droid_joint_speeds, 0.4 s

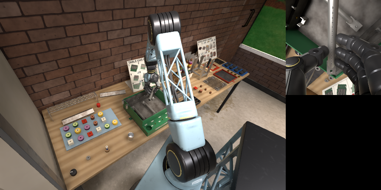R joints 35 45 -15 97 1 45 -64, 505 -514 163, -17 -5 -98, 94 29 -18, 11, tips 0 -21 175, 30 13 178, 0 13 178, -30 14 177. Torso joints 592. Base. Camera 106 316 947, 37 -63 -68, -82 -57 9

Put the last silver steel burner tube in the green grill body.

[0.21, -0.10, 0.21, 0.27, -0.48, -0.41, -0.99, 1.00, 0.000, 0.000, 0.000, 0.000, 0.000, 0.000, 0.000, 0.000, 0.000, 0.000, 0.000, 0.000, 0.000, 0.000, 0.000, 0.000]
